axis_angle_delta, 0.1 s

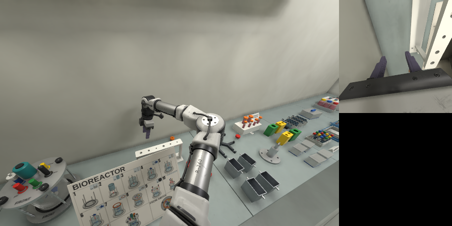R 800 -69 185, -4 19 -98, -99 -13 1, 52. Base. Camera 253 -30 700, 78 -28 -56, -34 -94 0

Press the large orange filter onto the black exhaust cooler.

position: 1.4 -5.9 -1.7; rotation: 0.05 -0.02 -1.00 18.2
base: 0.0 0.0 0.0
